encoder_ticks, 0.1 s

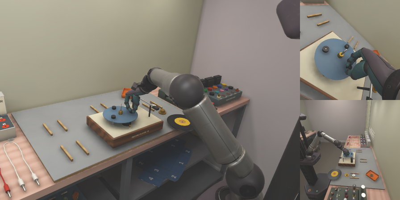R joints -37 42 -65 85 67 51 -49, 650 5 128, -1 2 -100, 99 11 -1, 12, tips 15 32 124, 23 49 120, 7 68 126, -10 40 65, -21 39 59. Torso joints 592. Base. Camera -112 644 637, 65 -64 -41, -67 -74 11
1631,2523,1313,3010,2805,2630,1492,12,15,32,124,23,49,120,7,68,126,-10,40,65,-21,39,59,592,0,0,2048

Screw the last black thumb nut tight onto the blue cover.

1609,2549,1299,2983,2791,2610,1549,22,15,29,125,24,70,126,6,63,125,-10,41,65,-21,39,59,591,0,-1,2042
